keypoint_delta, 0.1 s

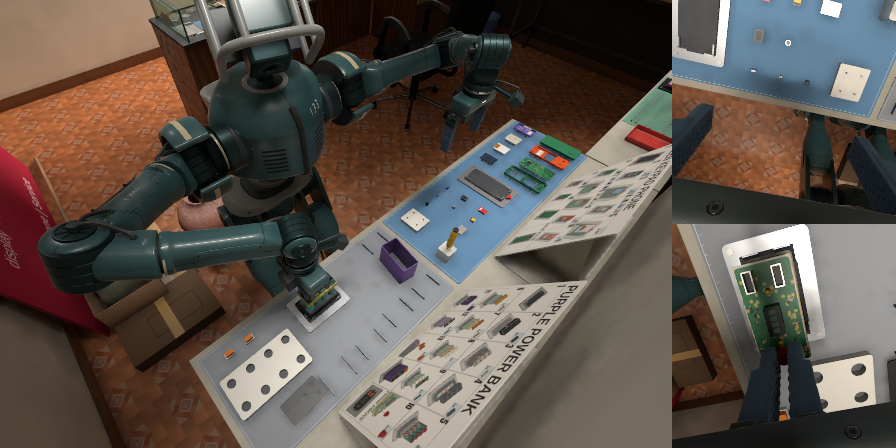R -65 674 334, 0 100 1, 66 0 -75, 8. L 308 544 690, 0 100 0, -75 0 -66, 110. Base. Camera 778, 0 79 61, 100 0 0

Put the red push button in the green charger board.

R500501500493500507507500492 L500500500 B500500500
